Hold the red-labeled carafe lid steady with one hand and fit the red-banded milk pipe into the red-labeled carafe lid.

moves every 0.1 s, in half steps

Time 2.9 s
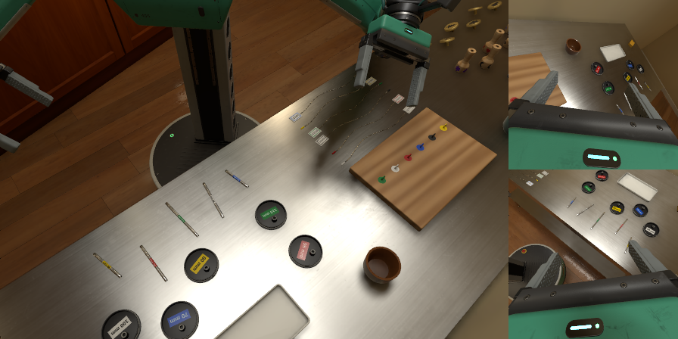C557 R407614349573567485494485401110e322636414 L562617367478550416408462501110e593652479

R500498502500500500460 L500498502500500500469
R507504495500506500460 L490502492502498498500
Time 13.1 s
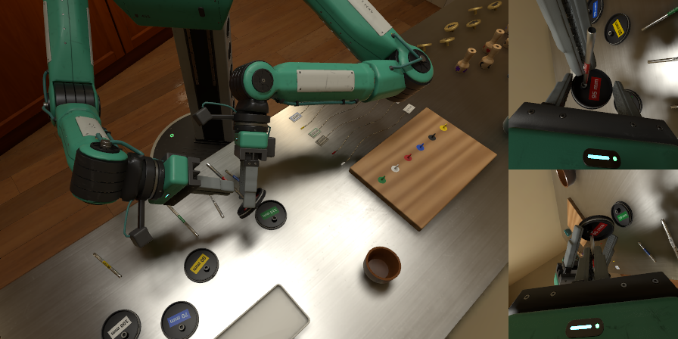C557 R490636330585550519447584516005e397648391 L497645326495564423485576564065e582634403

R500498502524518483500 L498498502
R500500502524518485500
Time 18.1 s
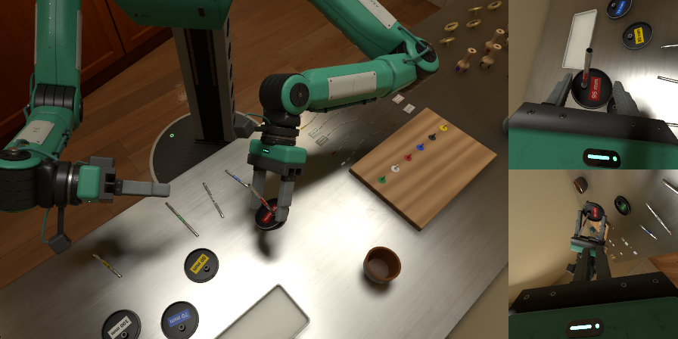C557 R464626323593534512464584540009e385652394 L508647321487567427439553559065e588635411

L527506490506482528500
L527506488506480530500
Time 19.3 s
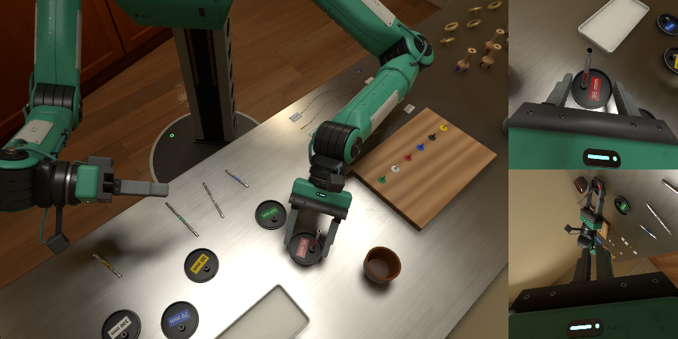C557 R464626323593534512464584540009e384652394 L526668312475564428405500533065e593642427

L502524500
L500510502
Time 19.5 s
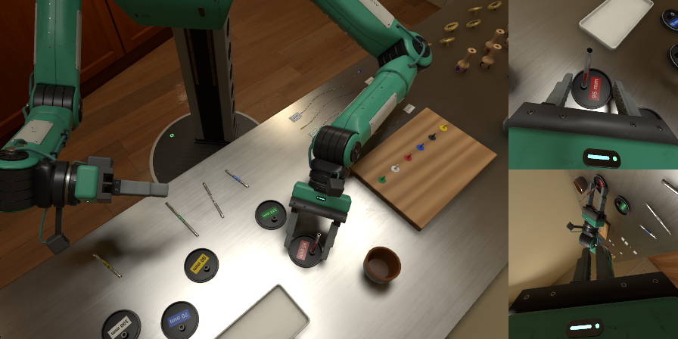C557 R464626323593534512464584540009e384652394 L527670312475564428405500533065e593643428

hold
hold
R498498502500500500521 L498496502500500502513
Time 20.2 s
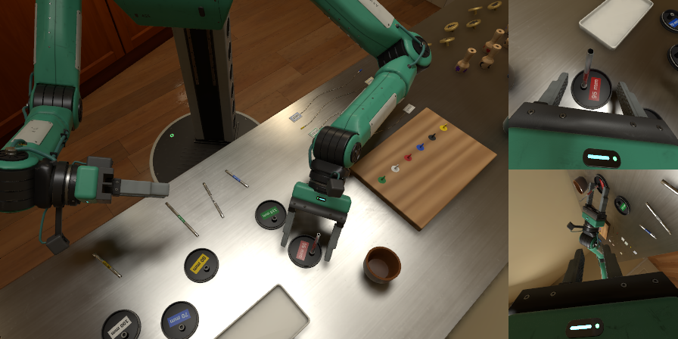C557 R464626323593534512464584540030e384652394 L526670312475564427405500533078e592644428

L505474522
L511456535
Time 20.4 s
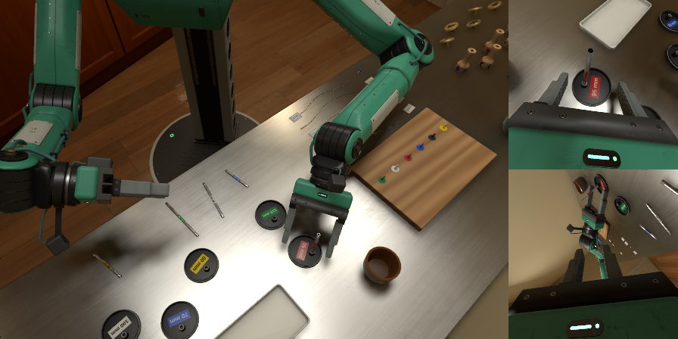C557 R464626323593534512464584540030e384652394 L527668314475564427405500533078e594642429

L516444551
L520436560
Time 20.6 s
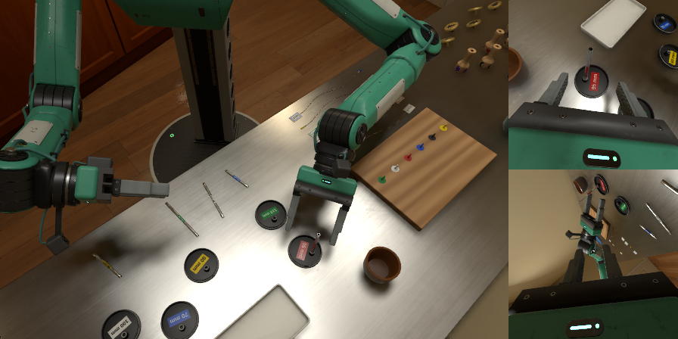C557 R464626323593534512464584540030e384652394 L529662319475564427405500533078e598637433

L519436562e543428536
L518446557e539426535
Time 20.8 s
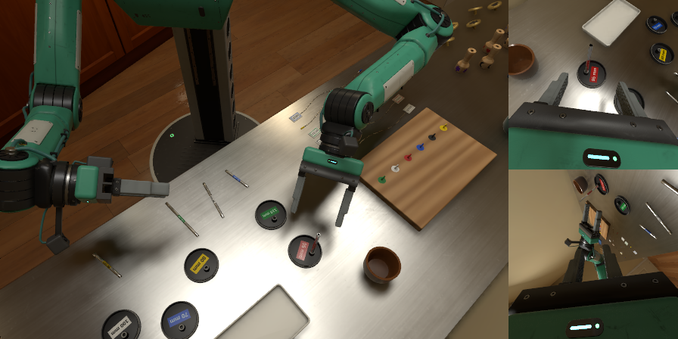C557 R464626323593534512464584540030e384652394 L531655325475564427405500533078e603629437

L514458546e528438529
L508474528e515462516
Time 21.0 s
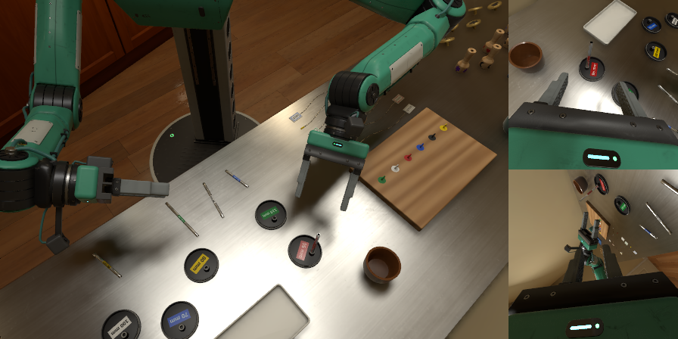C557 R464626323593534512464584540030e384652394 L533650331475564427406500533078e607621441

L501488513e503486503
hold
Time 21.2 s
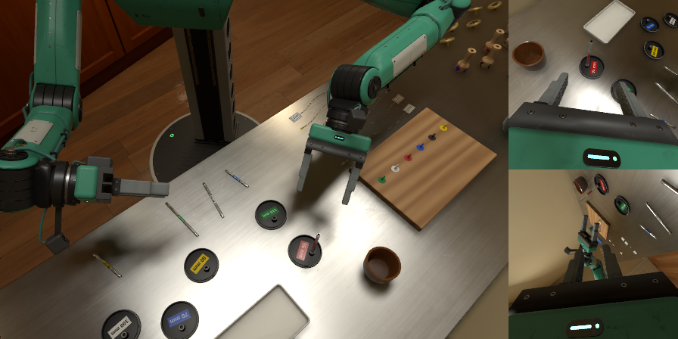C557 R464626323593534512464584540030e384652394 L533649332475564427406500533078e608619442

hold
hold
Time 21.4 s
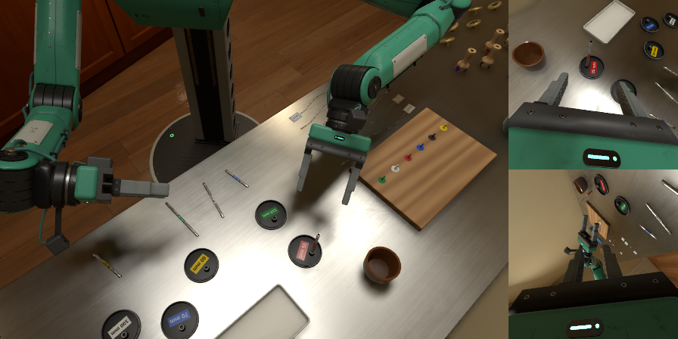C557 R464626323593534512464584540030e384652394 L533649332475564427406500533078e608619442

hold
hold
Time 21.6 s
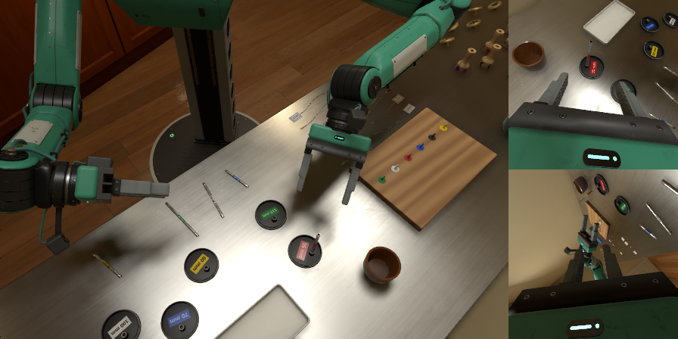C557 R464626323593534512464584540030e384652394 L533649332475564427406500533078e608619442

hold
hold
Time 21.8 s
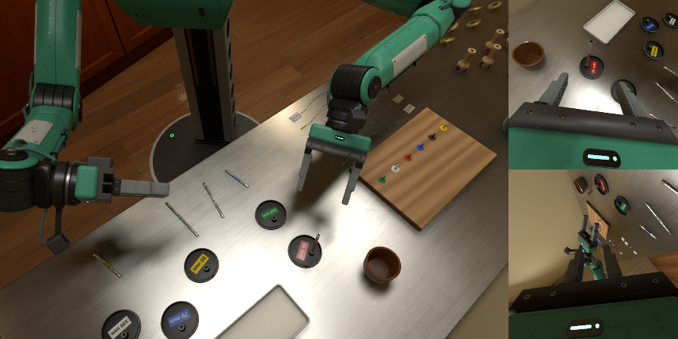C557 R464626323593534512464584540030e384652394 L533649332475564427406500533078e608619442

hold
hold
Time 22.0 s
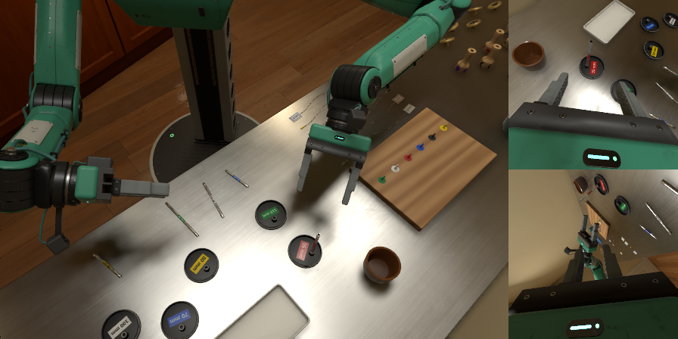C557 R464626323593534512464584540030e384652394 L533649332475564427406500533078e608619442

done
